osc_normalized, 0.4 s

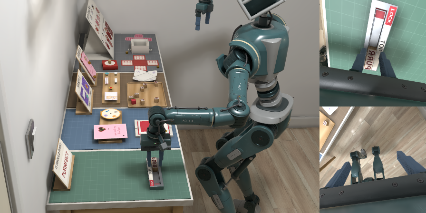R 382 -153 304, 0 0 -100, 0 -100 0, 110. L 169 697 47, 0 0 -100, 81 58 0, 32. Base. Camera -454 1845 1069, 41 -76 -51, -87 -49 4

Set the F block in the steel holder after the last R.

[0.000, 0.000, 0.000, 0.000, 0.000, 0.000, -1.00, 0.284, -0.378, 0.186, -0.006, 0.007, -0.334, 0.42, 0.000, 0.000, 0.000]
